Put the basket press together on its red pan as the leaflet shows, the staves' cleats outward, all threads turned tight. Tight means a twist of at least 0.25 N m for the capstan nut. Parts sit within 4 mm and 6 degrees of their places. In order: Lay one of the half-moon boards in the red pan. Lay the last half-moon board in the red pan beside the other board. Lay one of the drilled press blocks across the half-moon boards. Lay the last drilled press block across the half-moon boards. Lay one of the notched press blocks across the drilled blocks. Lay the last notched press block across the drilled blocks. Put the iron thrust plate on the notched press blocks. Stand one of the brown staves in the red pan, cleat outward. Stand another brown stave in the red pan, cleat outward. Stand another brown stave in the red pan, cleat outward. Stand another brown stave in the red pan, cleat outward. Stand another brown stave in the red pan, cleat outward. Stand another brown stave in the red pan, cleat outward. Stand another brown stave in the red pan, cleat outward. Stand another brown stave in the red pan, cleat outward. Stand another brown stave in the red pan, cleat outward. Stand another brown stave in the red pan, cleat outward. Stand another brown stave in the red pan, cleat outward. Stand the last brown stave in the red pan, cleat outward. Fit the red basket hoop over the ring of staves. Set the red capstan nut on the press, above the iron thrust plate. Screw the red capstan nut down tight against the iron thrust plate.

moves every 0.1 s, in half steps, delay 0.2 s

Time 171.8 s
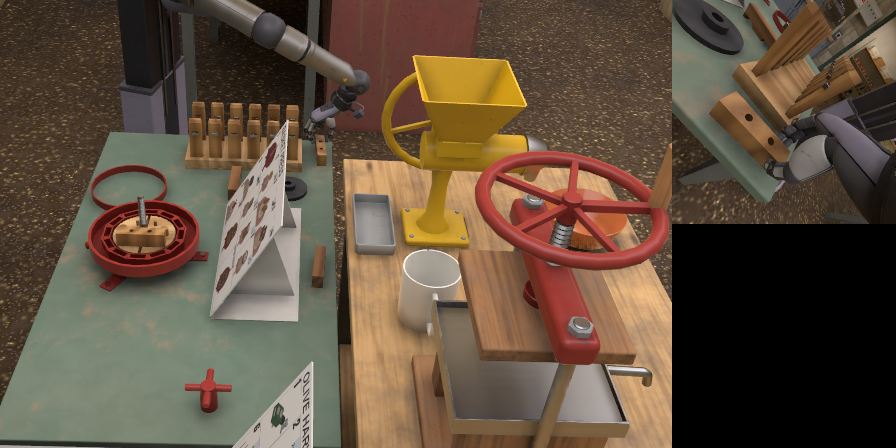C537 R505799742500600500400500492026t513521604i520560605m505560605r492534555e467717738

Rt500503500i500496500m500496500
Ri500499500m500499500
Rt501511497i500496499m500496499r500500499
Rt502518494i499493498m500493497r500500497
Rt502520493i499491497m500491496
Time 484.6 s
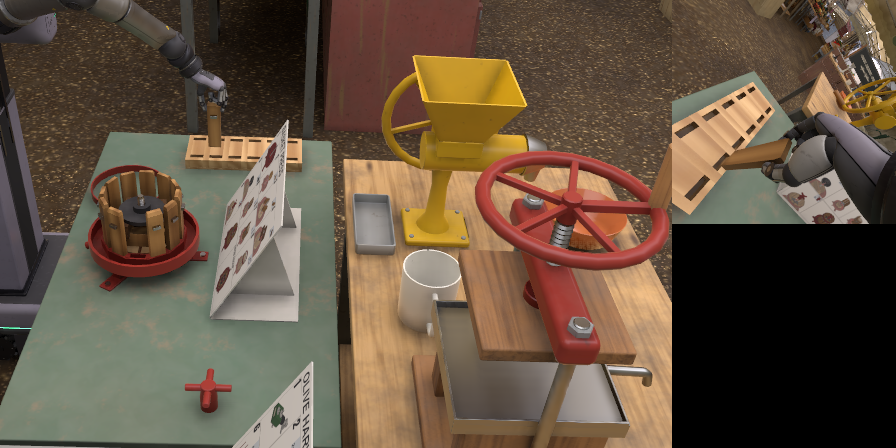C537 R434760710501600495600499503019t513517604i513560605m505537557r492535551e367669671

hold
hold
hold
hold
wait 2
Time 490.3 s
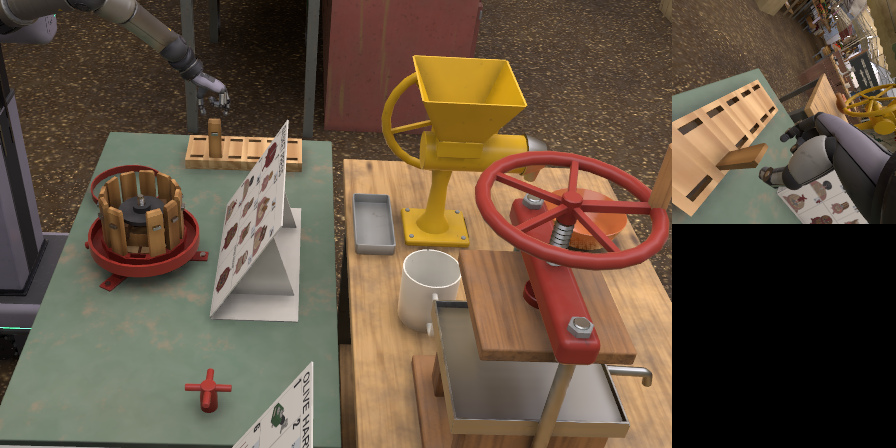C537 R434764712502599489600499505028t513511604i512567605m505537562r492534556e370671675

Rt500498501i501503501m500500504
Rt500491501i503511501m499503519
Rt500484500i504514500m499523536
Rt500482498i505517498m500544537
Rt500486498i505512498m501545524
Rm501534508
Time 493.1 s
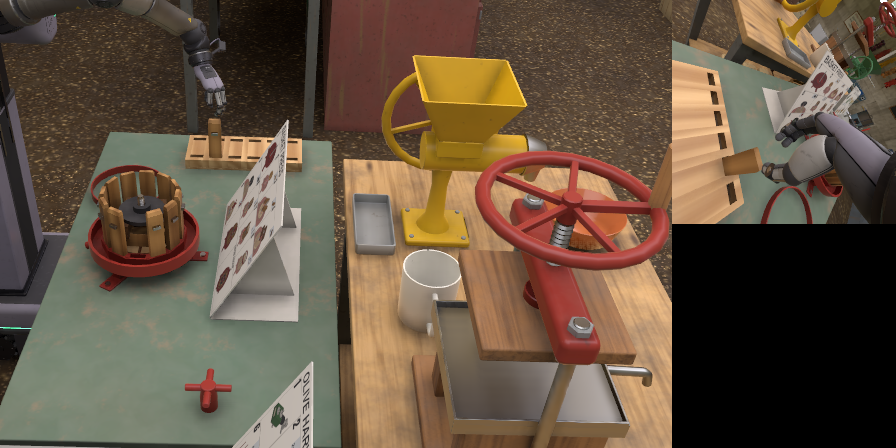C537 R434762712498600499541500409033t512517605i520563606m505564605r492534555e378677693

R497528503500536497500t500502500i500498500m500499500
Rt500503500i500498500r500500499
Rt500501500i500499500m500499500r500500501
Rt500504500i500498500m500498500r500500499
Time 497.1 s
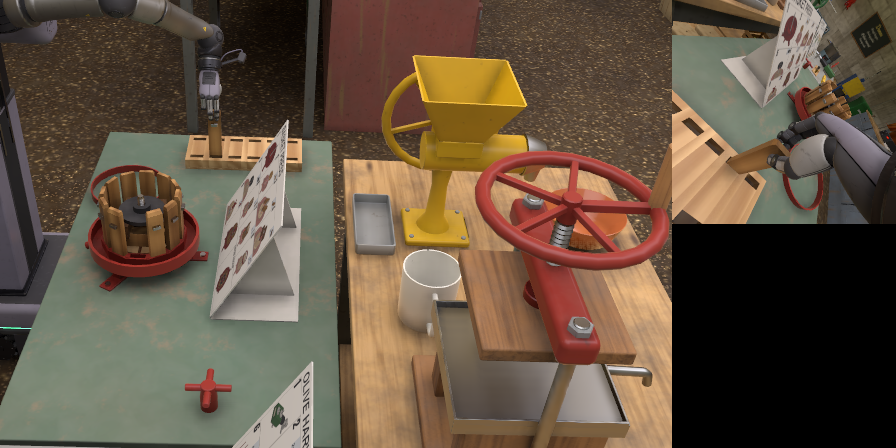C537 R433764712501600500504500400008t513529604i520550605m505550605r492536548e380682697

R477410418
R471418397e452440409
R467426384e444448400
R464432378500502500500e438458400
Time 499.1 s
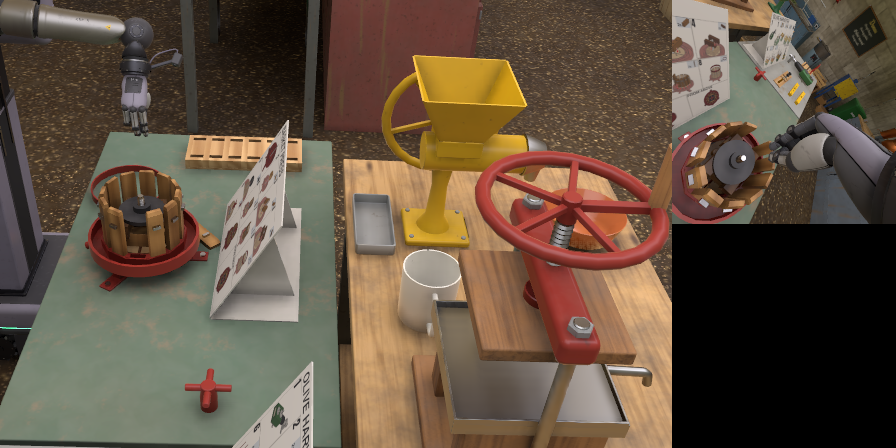C537 R406726614501600501502501400000t513534605i520543605m505543605r492534555e329675640

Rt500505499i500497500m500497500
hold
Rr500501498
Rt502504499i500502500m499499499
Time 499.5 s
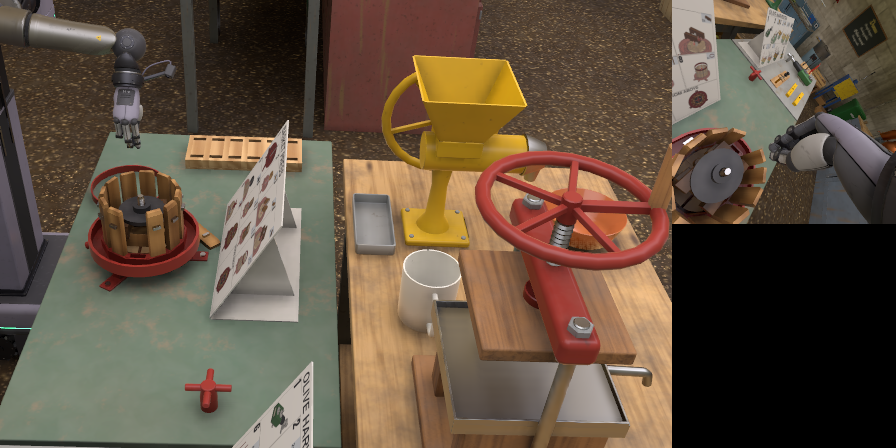C537 R405727609500600500502500400000t513536604i520542606m506543605r492534552e328677639

Rt520512495i504523503m501510503r500499504
Rt534523486i506550497m502542505r499504529
Rt537533474i505565482m500567495r496537549
Rt521537467i501553476m497569481r493583529
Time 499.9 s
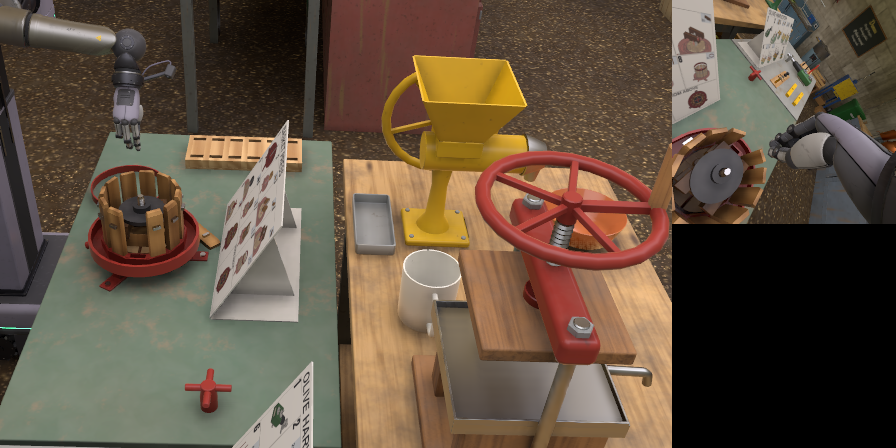C537 R405728609500600500502500400002t531545601i524564609m506555610r492532559e328677639

Rt502532469i497530481m496545479r492580506
Rt494520481i496512490m498520486r499550486
Rt494507494i496500500m499504496r501514490
Rt498495504i493483513m499481511r502495503
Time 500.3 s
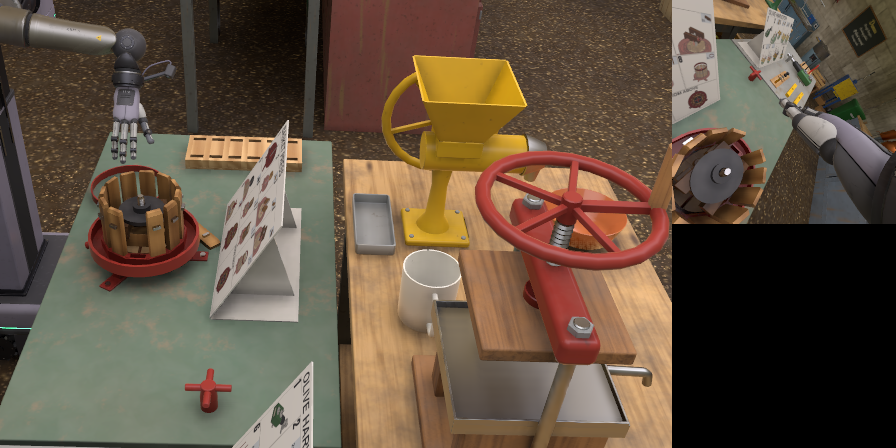C537 R405728609500600500502500400023t551584565i524617586m504624592r484614590e328677639

Rt495482510i491456522m499443513r502459513
Rt486470510i494433517m501420486r505426495
Rt475462502i498439506m502434463r505430468
Rt476467496i500463498m502468462r503459456
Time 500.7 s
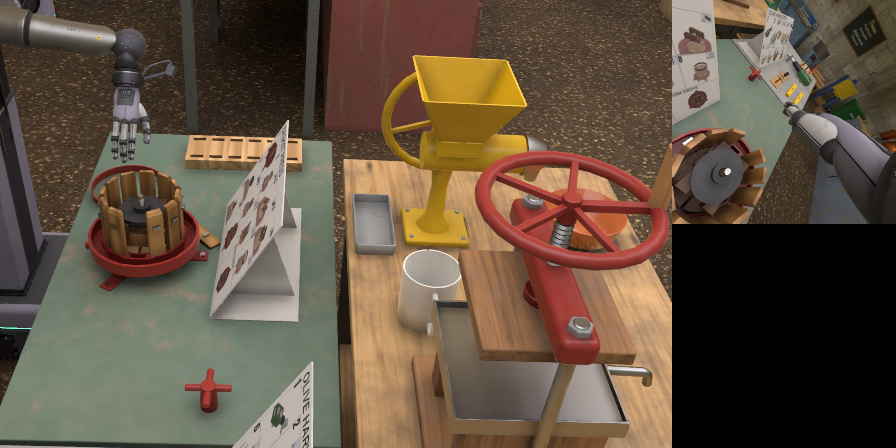C537 R405728609500600500502500400000t543570573i514578607m503569603r489575600e328677639

Rt484479495r501488469
Rt493491497i500496499m500498494
Rm500500496
R502500509t499498498
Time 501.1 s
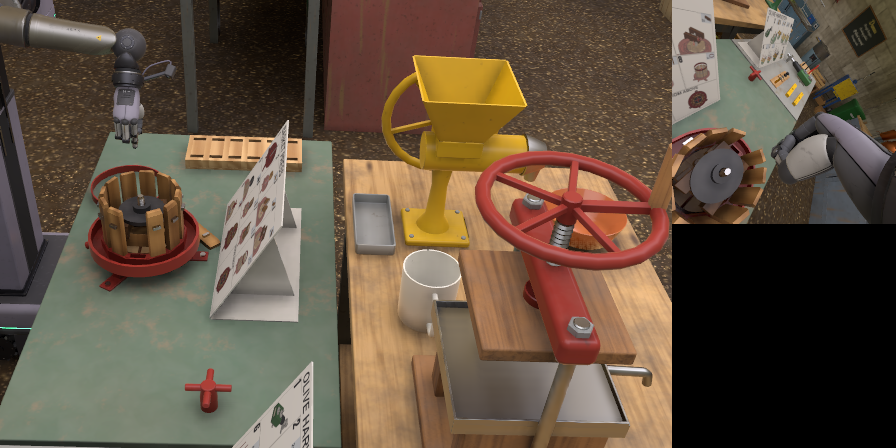C537 R405727609500600500502500400000t521538570i514542605m505537566r491534556e328677639

R506506522t499499499
R516526545500492503500t499499499
R529554574499476511500t498500499
R544582598496450522500
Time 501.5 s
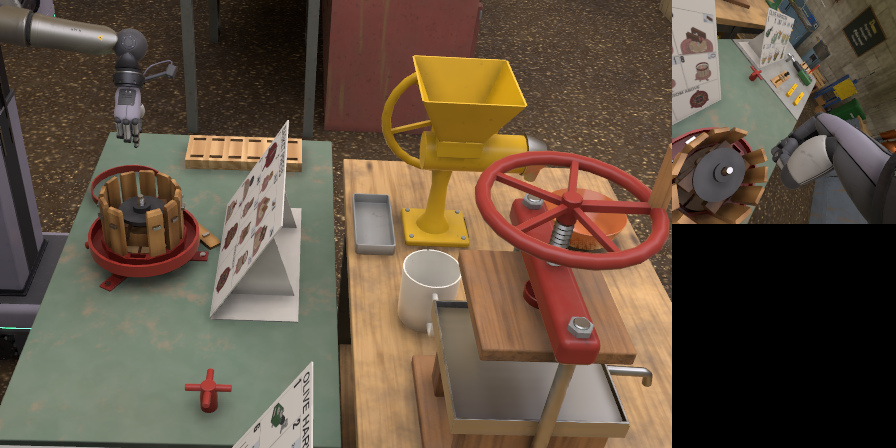C537 R406729612500600500503500400000t519537569i514541605m505537563r491533556e329676639

R553602614491422535500
R555614620484406542500e589492544
R554618624480402540500e597502552
R550624623479408536500e601512560
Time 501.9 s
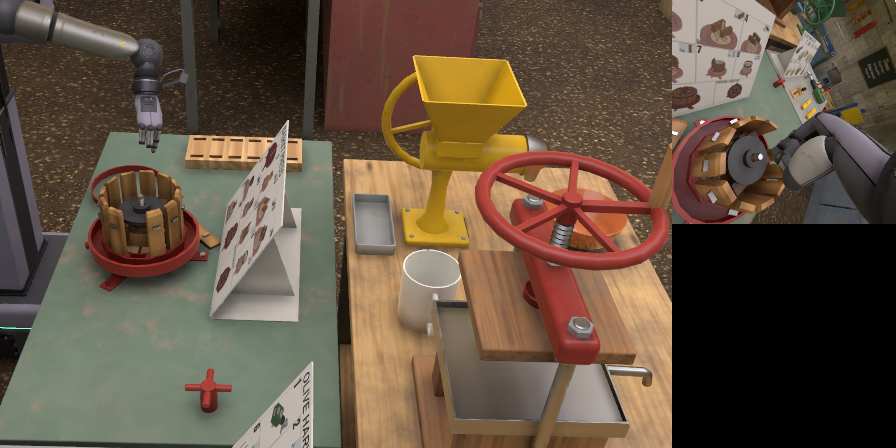C537 R414744628484598493538499407000t518537568i514540605m505537563r491533556e341673645

R546626621476416530500e604524570
R538634609478428523500e604544573
R531644596479440516500e597562574
R522648569485456511500e582578566
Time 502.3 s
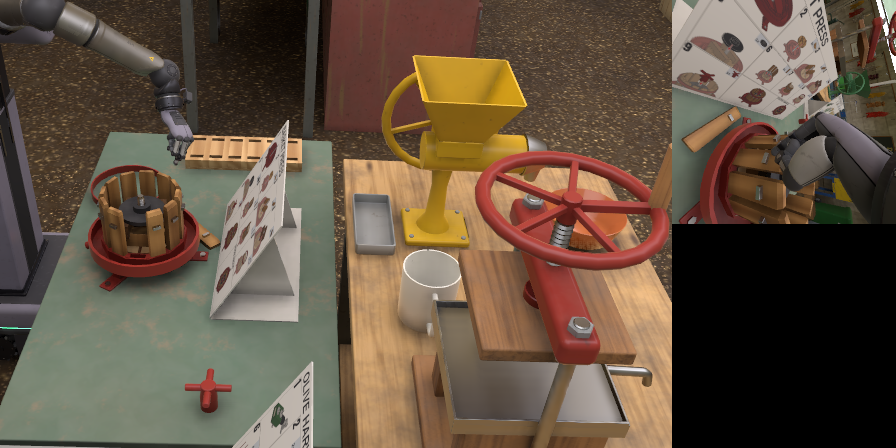C537 R421764646475592469577500436000t518537568i514540605m505537563r491533556e358676655

R511644542491474505500e564588555
R503614519e540580534
R500568506e520550519
hold
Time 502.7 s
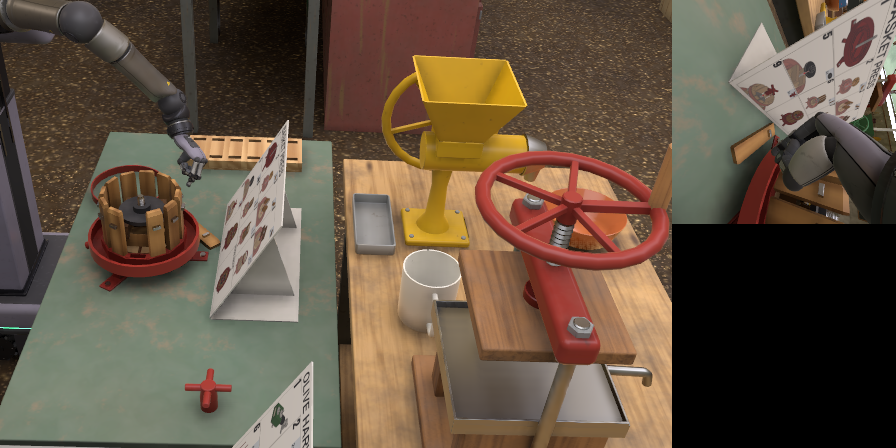C537 R424787655477588459587501451000t518537568i514540605m505537563r491533556e370689665

hold
R499498501
hold
hold
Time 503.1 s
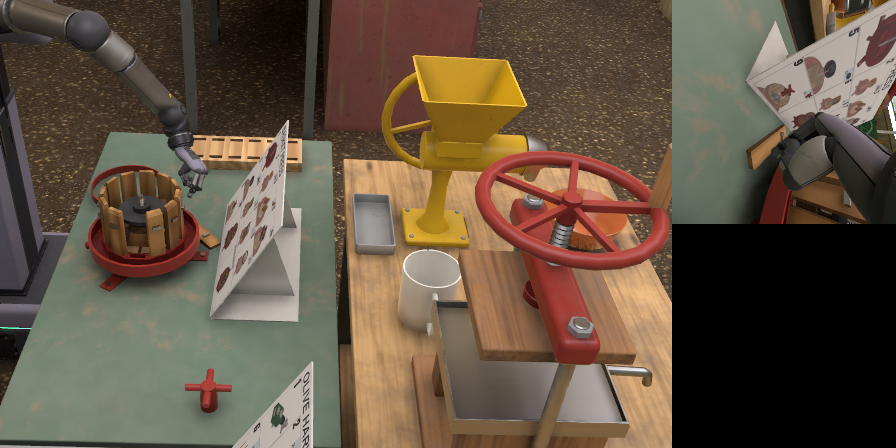C537 R424791655477588459588500452000t518537568i514540605m505537563r491533556e371692666

R496510490
R493524477
R492536467500498500500
R492538464
R493536471
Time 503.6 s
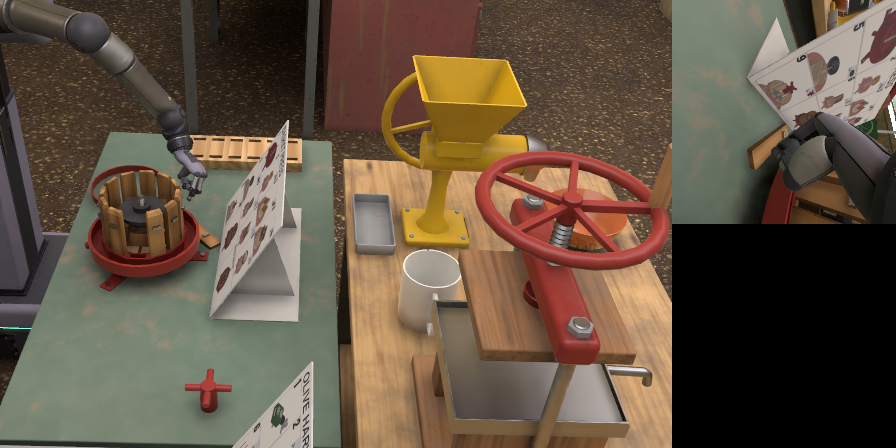C537 R424794652477588459588500452000t518537568i514540605m505537563r491533556e371694666

R495532480
R498526489
R499522493
R499514496
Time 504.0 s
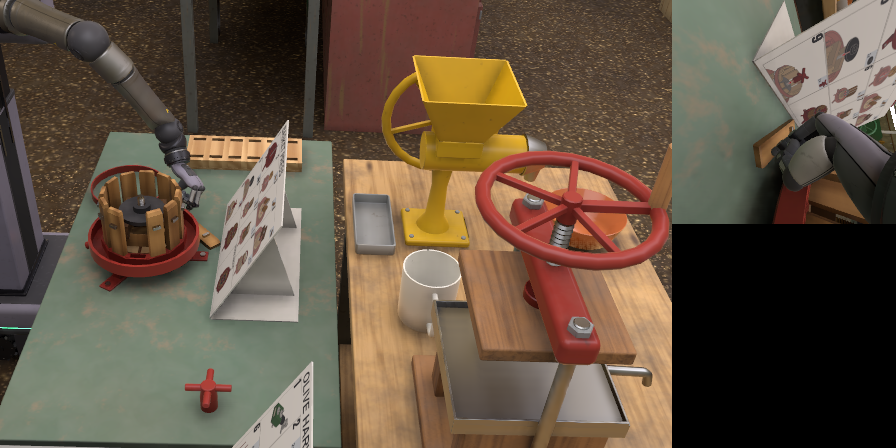C537 R423800647478588459588500453000t518537568i514540605m505537563r491533556e371698666

R499508501
R496502517
R496502534
R496504549
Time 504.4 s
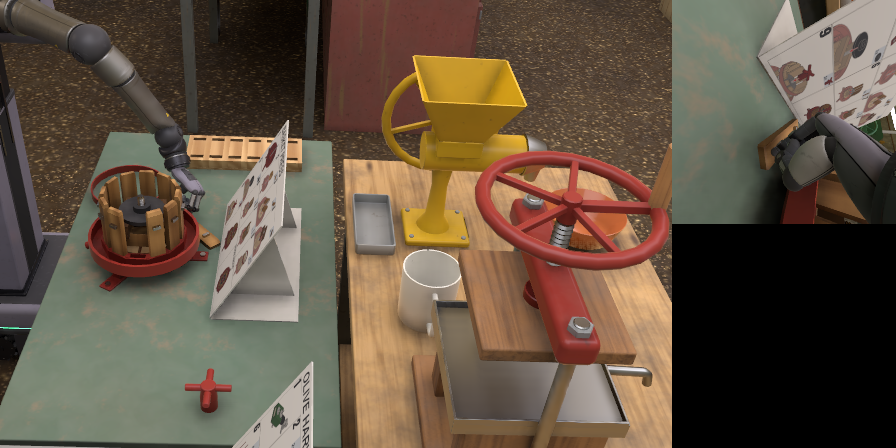C537 R423802647478588458588500453000t518537568i514540605m505537563r491533556e371700666

R497504557
R496504558
R496500555
R495498556
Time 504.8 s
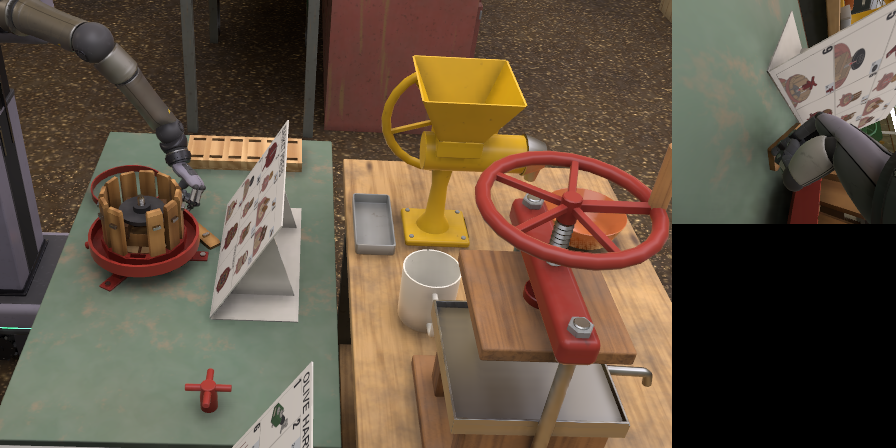C537 R423802655478588459588500453000t518537568i514540605m505537563r491533556e373700669

R496496555e509500519
R496498555e509504519
R496498555e508504517
R496498555
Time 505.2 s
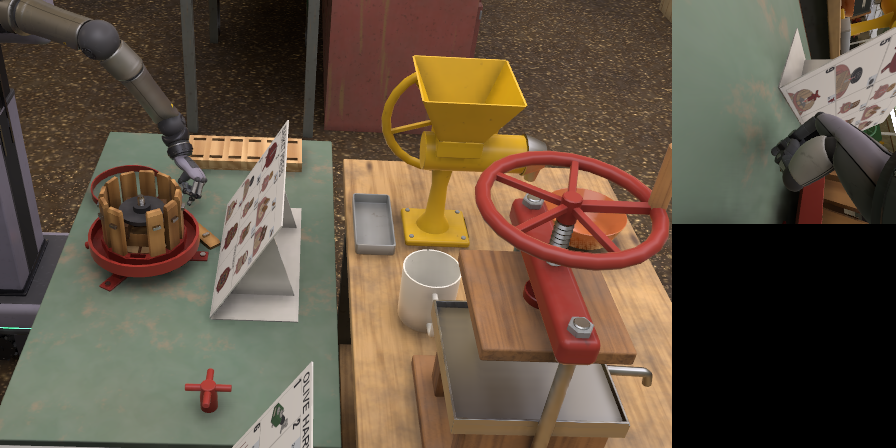C537 R422802664478588459588500453000t518537568i514540605m505537563r491533556e375700673

R496498555
R496498555
R496498555
R496498555
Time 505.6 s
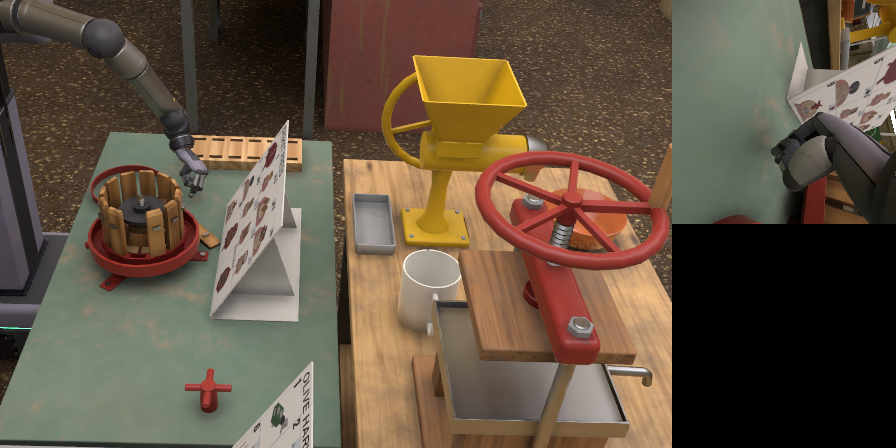C537 R422802673478588459588500453000t518537568i514540605m505537563r491533556e377700677

R495496554
R495488548
R497476541
R499456525
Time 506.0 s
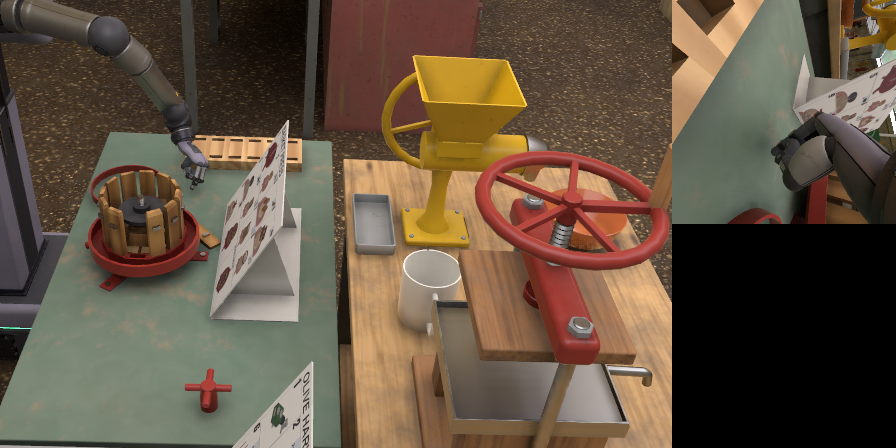C537 R421802681478588459588500453000t518537568i514540605m505537563r491533556e378700681

R499438514e495458486
R498428504
R497430503
R497448500
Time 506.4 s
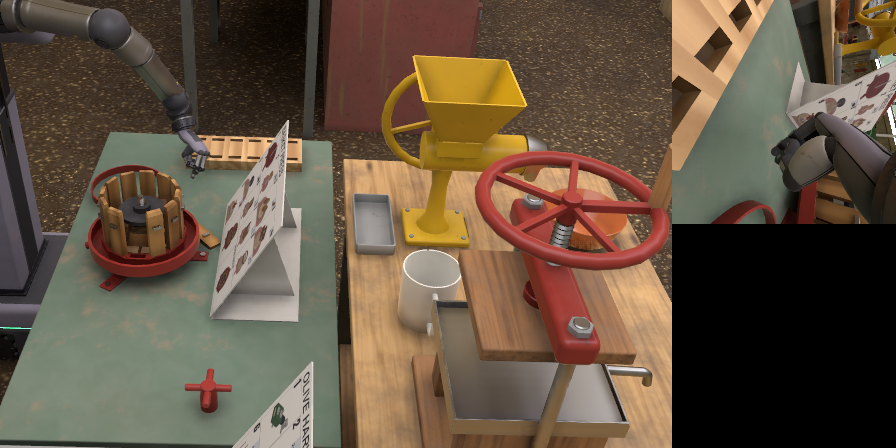C537 R422794684478588459588500453000t518537568i514540605m505537563r491533556e378694680

hold
hold
R499496501
hold
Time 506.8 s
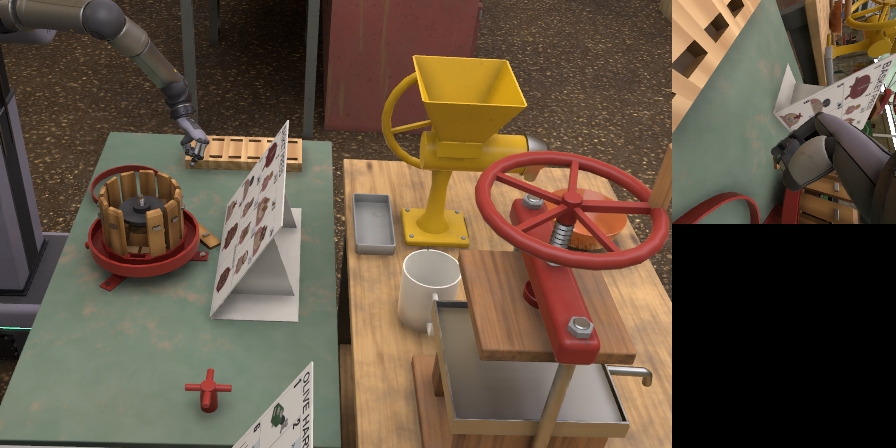C537 R421787684478588459588500453000t518537568i514540605m505537563r491533556e377689678

hold
R503504468
R509510432
R513516399
R514518387e478514449
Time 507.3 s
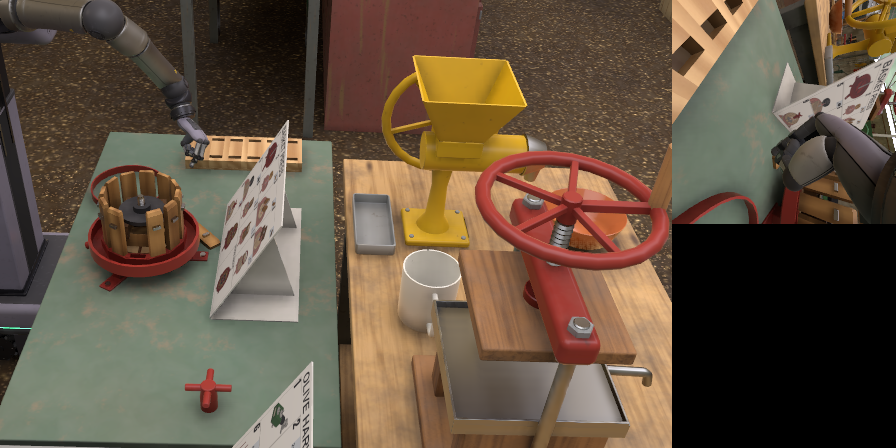C537 R422788680478588459588500453000t518537568i514540605m505537563r491533556e376690677

R511524384e477518451
R506528388e477524454
R500530405e483524467
R495532423e486528472
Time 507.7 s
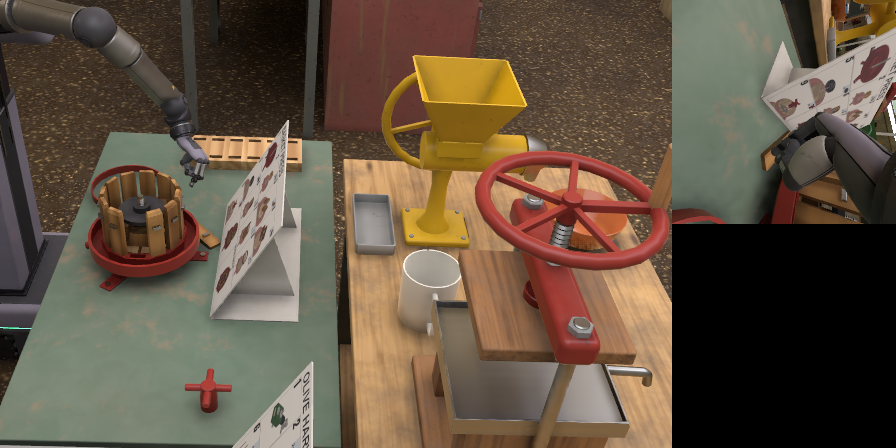C537 R424792661478588459588500453000t518537568i514540605m505537563r491533556e373692669

R491532440
R492532453
R494530467
R497526481
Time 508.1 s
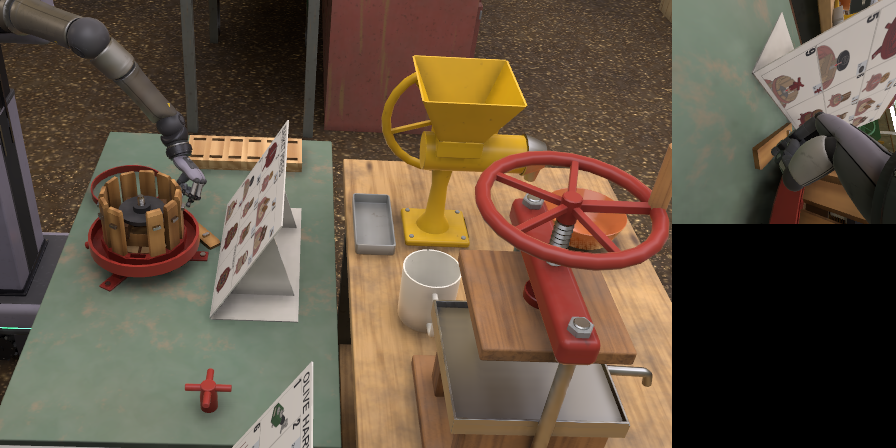C537 R423798650478588459588500453000t518537568i514540605m505537563r491533556e371697665

R499522490
R499520496
R500514497
hold
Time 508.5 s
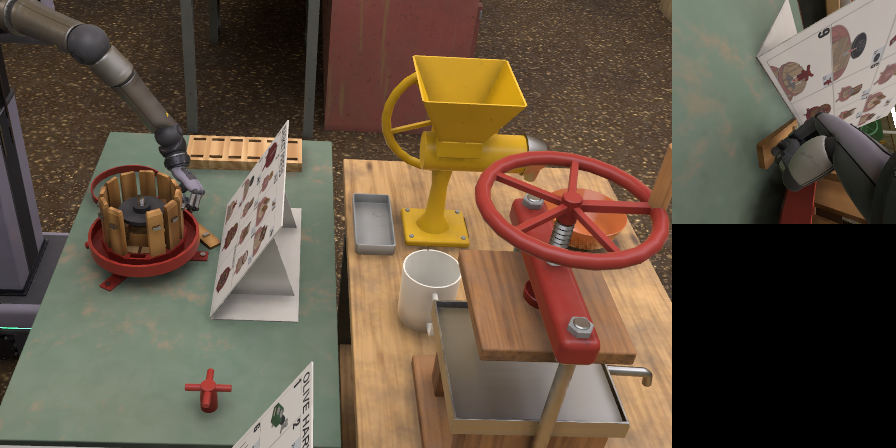C537 R423802647478588458588500453000t518537568i515540604m505537563r491533556e371700665

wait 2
Ri500502501
Ri499503501
hold
Ri499504501
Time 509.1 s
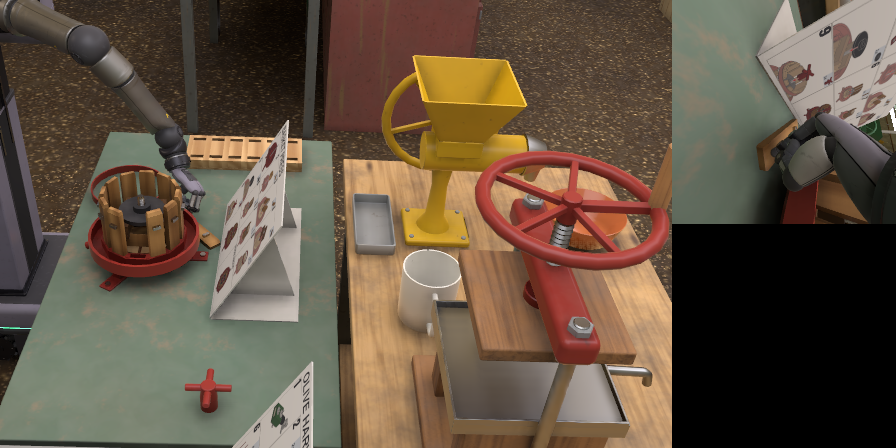C537 R423802646478588458588499453000t518537568i515538604m505537563r491533556e371700666

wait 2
R497488506
R497466511
R499440517
R499418525i500501500
R500402535500502500500
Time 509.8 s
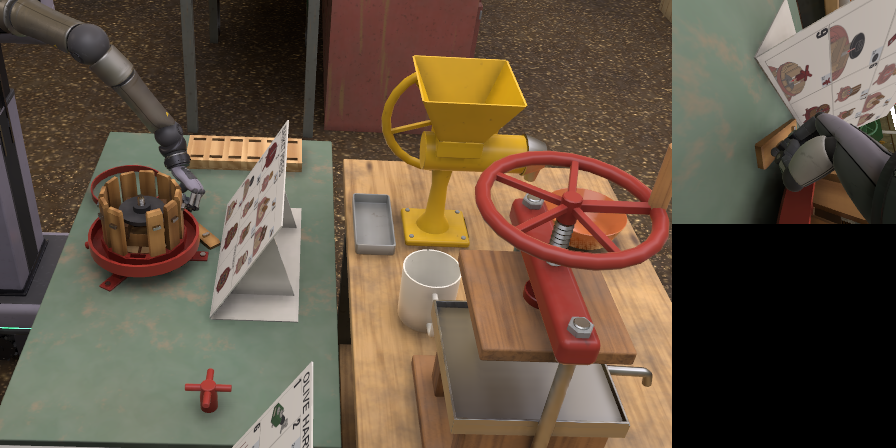C537 R423800647478588459588500453000t518537568i515539604m505537563r491533556e371699665

R501390540e478424485
R502388541i500501500e477430486
R503398538i500501500
R500428530
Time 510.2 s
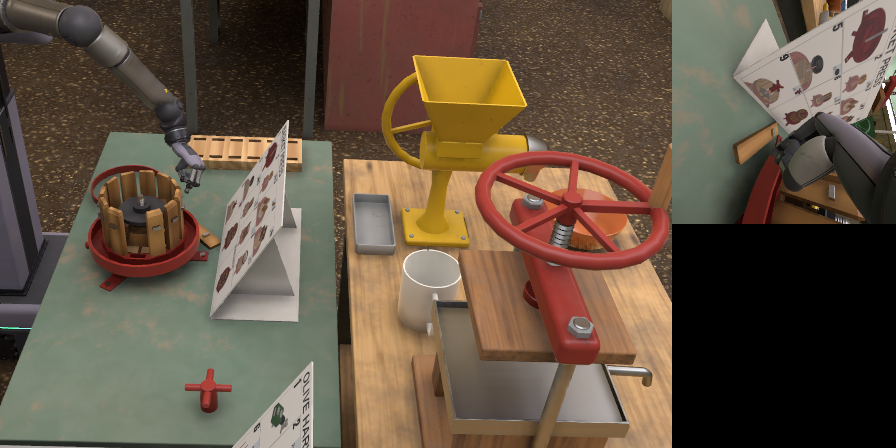C537 R424782653478588459588500452000t518537568i515538604m505537563r491533556e367685662

Ri499503501
hold
hold
hold
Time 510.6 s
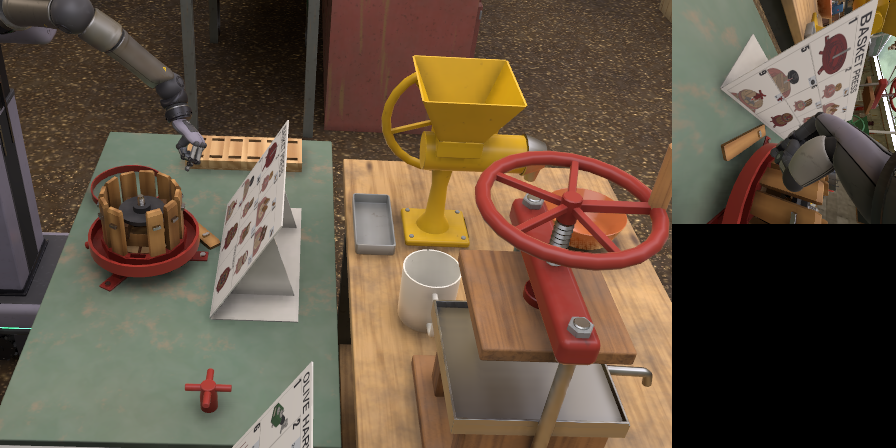C537 R424773657478588459588500452000t518537568i515539604m505537563r491533556e365679662

hold
R497500503501498501500
R493504504503496506500
R484512509506492513500
R475520514510486520500
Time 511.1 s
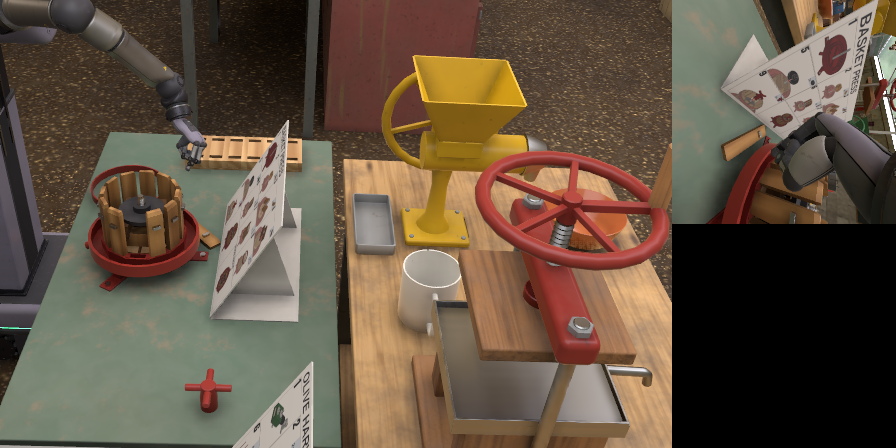C537 R424773657477588459588501453000t518537568i515539604m505537563r491533556e365679662

R468528521516480529500
R461532528521474535500e495498494
R454536536528468537500e495498494
R450536543532462535500e493496493
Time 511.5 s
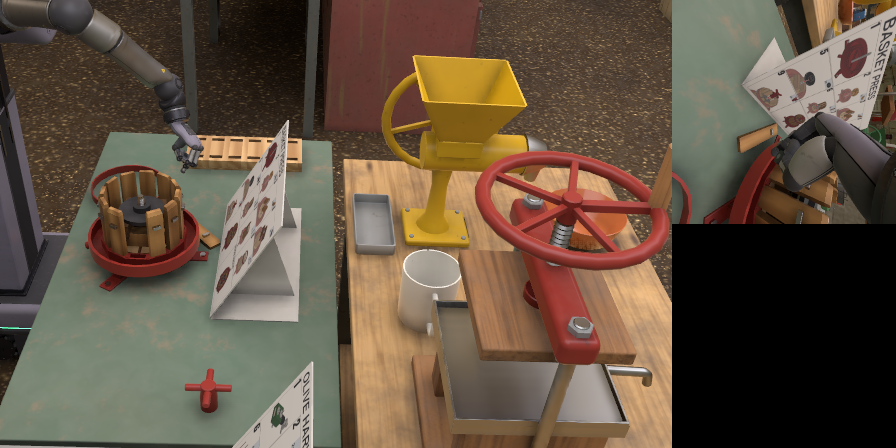C537 R419777660468587463591517462000t518537568i515539604m505537563r491533556e364680661

R451534550538458533500e491498490
R454532556543452529500e489498488
R458526560546448523500e489500488
R467520562549446512500e488498487
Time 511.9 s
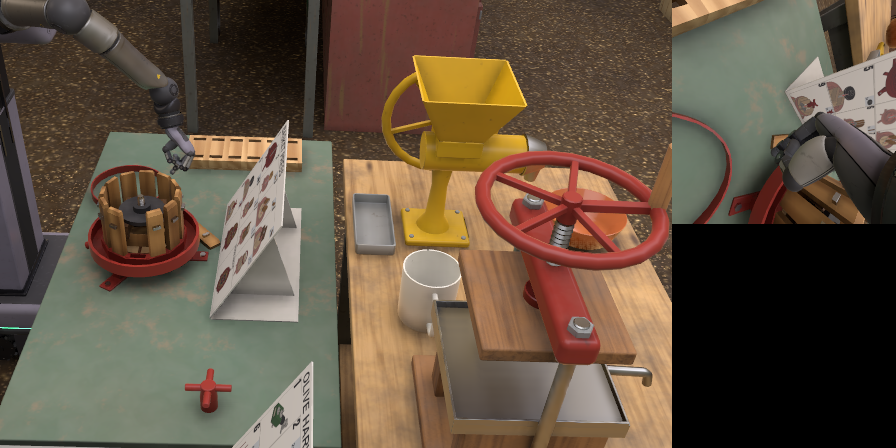C537 R411783668459587472591540490000t518537568i515539604m505537563r491533556e363679660

R479512563548446499500e487498485
R492506559544448486500e485500484
R503500551539450475500e485500484
R517494539533454465500e487502485
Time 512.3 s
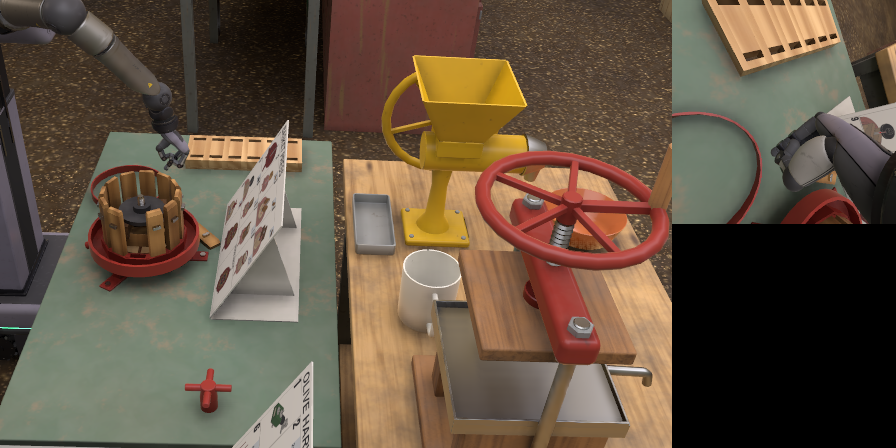C537 R407786678463591484587540529000t518537568i515539604m505537563r491533556e361678658

R529488525523462454500e485502484
R536484507512470448500e484500482
R540482490501476445500e481500482
R542480472490484444500e482500484
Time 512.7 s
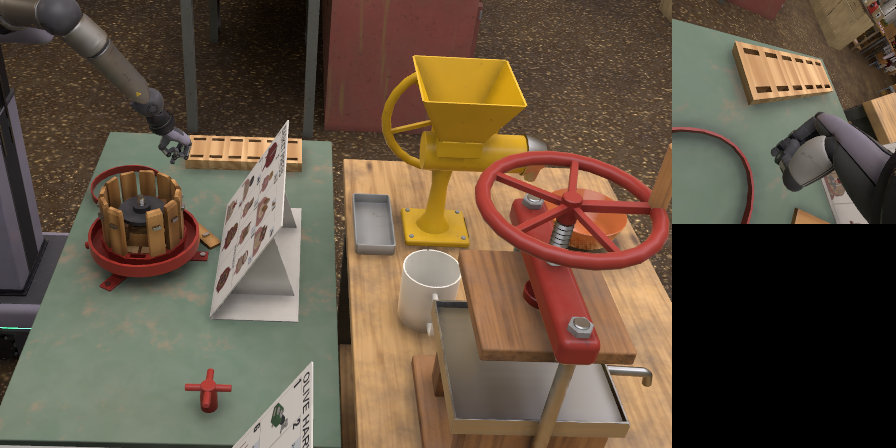C537 R412785683487599492584515553000t518537568i515539604m505537563r491533556e359678655

R542480457478492447500e484500485
R537482442470498452500e488504487
R528484433462502459500e491504490
R520486430459504467500e491504490
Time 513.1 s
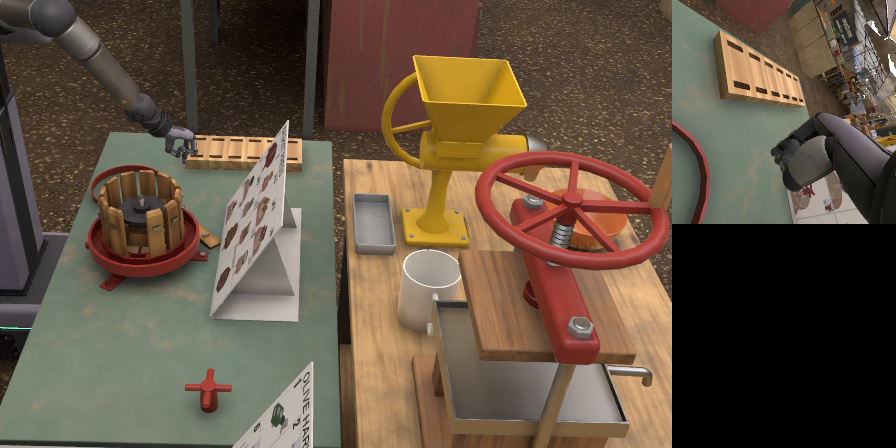C537 R420782677518597484581495558000t518537568i515539604m505537563r491533556e357678653

R512488430457506474500e490500492
R504488434460508480500e492500494
R500488441462508486500e492498494
R497490449469508490500e496502496
